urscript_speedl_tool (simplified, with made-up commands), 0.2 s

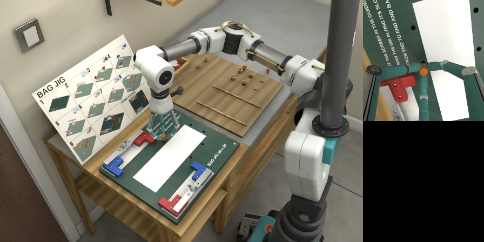R -73 948 807, 1 100 -1, 16 -1 -99, 11, tips 0 -11 199, 10 6 199, -11 7 199. Base. Camera 1004, -1 73 68, 100 1 0

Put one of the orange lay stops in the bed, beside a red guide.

speedl(in_tool([0.007, -0.008, 0.021, 0.02, -0.02, 0.00]), a=5)
rq_move(255)
set_thumb([0.000, 0.000, 0.000])
set_index([0.000, 0.000, 0.000])
set_middle([0.000, 0.000, 0.000])
set_base([0.000, 0.000, 0.00])
